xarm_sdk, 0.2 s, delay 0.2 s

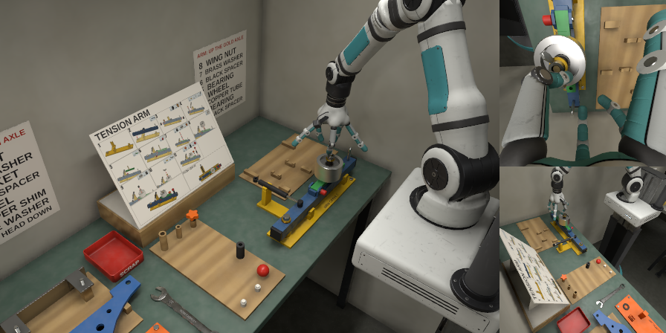R 478 -254 179, 1 1 -100, 56 -83 0, 57, tips 0 -38 147, 112 -36 129, 21 29 146, -21 28 147, -111 -36 131. Base. Camera -17 802 953, 49 -62 -61, -78 -63 2
arm.set_servo_cartesian([477.6, -253.8, 179.0, -179.9, -0.5, 34.0])
arm.set_gripper_position(304)
arm.move_thumb(0.0, -38.4, 147.3)
arm.move_index(112.4, -36.3, 129.3)
arm.move_middle(20.8, 28.7, 146.5)
arm.move_ring(-20.6, 28.4, 146.8)
arm.move_little(-111.0, -35.8, 131.0)
base.move(0.0, 0.0, 0.0)

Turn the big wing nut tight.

arm.set_servo_cartesian([462.3, -262.4, 186.6, -180.1, -0.4, 34.2])
arm.set_gripper_position(286)
arm.move_thumb(0.0, -33.5, 146.1)
arm.move_index(112.5, -36.3, 129.3)
arm.move_middle(21.1, 29.2, 146.8)
arm.move_ring(-20.8, 28.3, 147.0)
arm.move_little(-113.9, -36.7, 127.9)
base.move(-0.1, -0.1, 0.0)
